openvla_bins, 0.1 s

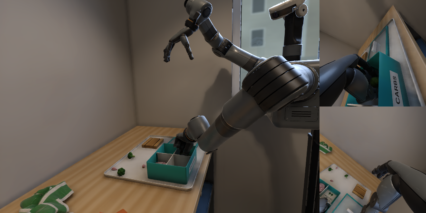R 86 -222 877, 6 98 19, -94 -1 35, 96, tips 17 -13 122, 29 106 123, 6 107 125, -18 107 121. L 94 218 859, -30 90 31, 8 35 -93, 14, tips 17 -24 123, 25 -65 125, 6 -44 64, -14 -42 57. Base. Camera 427, -6 -98 -19

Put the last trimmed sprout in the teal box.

128 128 128 128 128 128 255 128 128 128 128 128 128 128 128 128 128 128 128 128 120 126 128 128 128 45 128 130 128 128 127 128 128 128 128 128 128 128 128 128 128
